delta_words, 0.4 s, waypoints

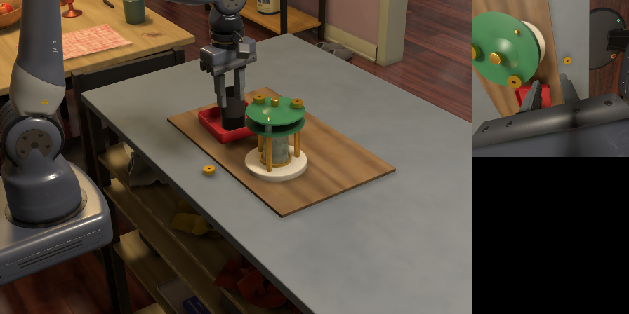R -39 669 1331, 0 100 -1, -78 0 -62, 36. Base. Camera 842, -2 52 85, 100 4 0

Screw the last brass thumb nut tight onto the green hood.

R left 33 down 34 near 13 ccw 26 B500500500
